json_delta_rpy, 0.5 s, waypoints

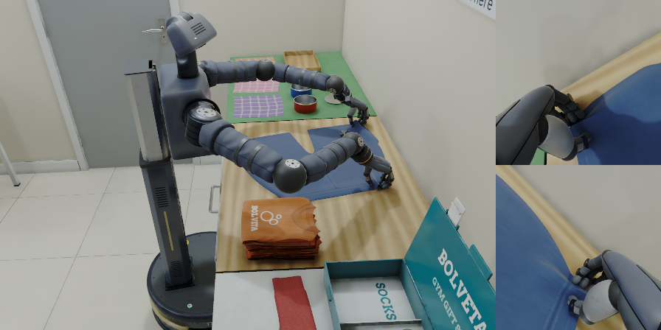R 643 -285 145, 4 0 -100, 100 1 4, 22, tips 16 32 123, 21 68 125, 4 69 125, -12 65 122, -28 67 109. L 753 143 145, 3 1 -100, -100 -1 -3, 26, tips 16 -28 123, 21 -68 125, 4 -70 125, -12 -66 122, -27 -68 109. Base. Camera 19 -1412 1052, 13 82 -55, 98 -18 -5

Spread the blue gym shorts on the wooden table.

{"right": {"position": {"x": -0.6, "y": -1.4, "z": -5.4}, "rotation": {"roll": -0.1, "pitch": 0.4, "yaw": -0.1}, "grip": 0.50, "thumb": {"thumb_x": -0.4, "thumb_y": -18.6, "thumb_z": 2.2}, "index": {"index_x": 0.0, "index_y": 8.4, "index_z": 1.0}, "middle": {"middle_x": -1.0, "middle_y": 7.5, "middle_z": 1.0}, "ring": {"ring_x": 0.0, "ring_y": 10.9, "ring_z": 0.0}, "little": {"little_x": 0.0, "little_y": 11.0, "little_z": 0.0}}, "left": {"position": {"x": 0.2, "y": 0.2, "z": -3.7}, "rotation": {"roll": 0.2, "pitch": 0.4, "yaw": 0.1}, "grip": 0.48, "thumb": {"thumb_x": -0.5, "thumb_y": 13.2, "thumb_z": 1.3}, "index": {"index_x": 0.0, "index_y": -8.1, "index_z": 0.0}, "middle": {"middle_x": 0.0, "middle_y": -4.6, "middle_z": 0.0}, "ring": {"ring_x": 0.0, "ring_y": -9.0, "ring_z": 0.0}, "little": {"little_x": 0.0, "little_y": -9.0, "little_z": 0.0}}, "base": {"forward": 0.1, "left": 0.0, "turn_left": 0.0}}
